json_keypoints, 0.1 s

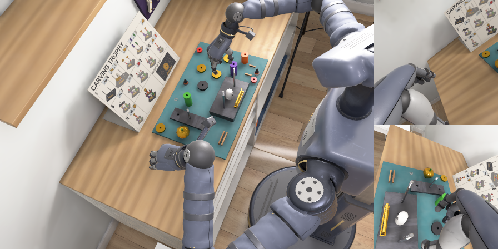R 503 -249 981, -11 2 -99, 48 87 -3, 38, tips 15 9 124, 15 83 125, 6 43 75, -10 40 66, -22 39 59. L 447 240 1162, 0 0 -100, -100 0 0, 96, tips 15 12 123, 21 -106 124, 4 -106 125, -13 -107 122, -28 -104 102. Base. Camera 151 502 2114, 30 -36 -88, -90 -41 -13
{"right": {"points": [515.9, -251.8, 1099.7, 488.5, -274.3, 981.4, 516.8, -223.3, 979.6], "thumb": [14.9, 9.5, 124.3], "index": [15.0, 82.7, 125.4], "middle": [6.0, 43.1, 74.6], "ring": [-10.1, 39.9, 66.2], "little": [-21.7, 38.9, 59.4]}, "left": {"points": [447.3, 239.5, 1282.0, 389.4, 239.5, 1162.0, 505.4, 239.6, 1162.0], "thumb": [15.1, 12.0, 123.1], "index": [21.1, -105.7, 124.2], "middle": [4.0, -106.2, 125.3], "ring": [-12.5, -106.9, 121.6], "little": [-28.1, -104.4, 102.2]}, "base": [0.0, 0.0, 0.000]}

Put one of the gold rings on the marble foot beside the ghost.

{"right": {"points": [542.0, -276.1, 1080.1, 509.8, -293.0, 962.5, 536.4, -245.3, 961.0], "thumb": [15.4, 14.5, 124.3], "index": [15.5, 77.7, 125.5], "middle": [6.0, 43.1, 73.5], "ring": [-10.2, 40.0, 65.9], "little": [-21.6, 39.3, 59.2]}, "left": {"points": [447.3, 239.8, 1281.9, 389.3, 239.8, 1162.0, 505.3, 239.8, 1161.9]}}
